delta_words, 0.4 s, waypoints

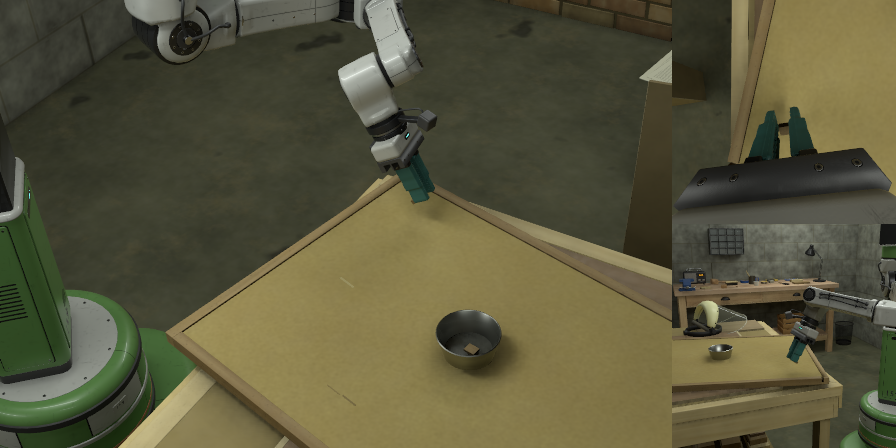R 63 1168 1462, 40 88 -24, -40 -6 -91, 18. Camera 1258, -5 64 76, 100 8 0

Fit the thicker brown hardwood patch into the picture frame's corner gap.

R left 17 up 7 away 54 tipnear 9 cw 10 tipright 22 close 6
